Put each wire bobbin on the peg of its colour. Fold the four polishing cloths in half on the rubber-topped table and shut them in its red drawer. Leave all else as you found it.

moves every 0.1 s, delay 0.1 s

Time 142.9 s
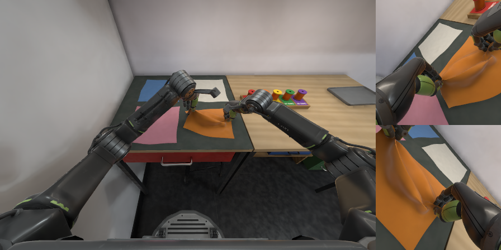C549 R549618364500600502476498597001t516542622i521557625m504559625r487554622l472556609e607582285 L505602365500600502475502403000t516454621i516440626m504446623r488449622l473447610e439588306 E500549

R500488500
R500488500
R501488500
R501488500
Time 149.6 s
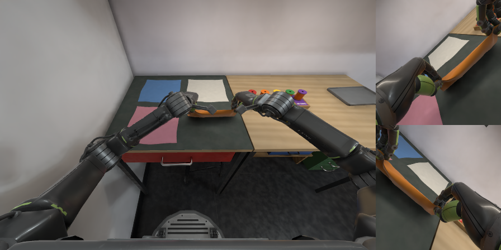C549 R554604365493596529477470593000t515543622i521556624m504558625r487554622l472555609e615580275 L505603366507595529476530408000t517454621i516440626m504446624r488449622l473447610e430594301 E500549

R499504478 L499504478
R499506480500500500500 L499506480
R499508482 L499508482
R499510483 L499510483e495506494
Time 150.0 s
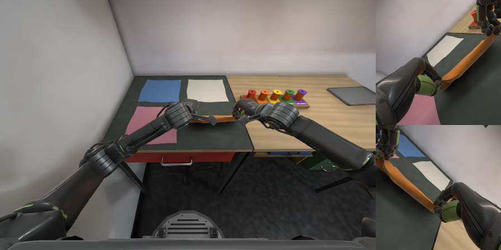C549 R553606355493595529477470593000t515543622i521556624m504558625r487554622l472555609e619579269 L505605356507595529476530408000t517454621i516440626m504446624r488449622l473447610e428598298 E500549

R499510484 L499511483
R499511484 L499511484
R499511484 L499511484
R499511484 L499510484
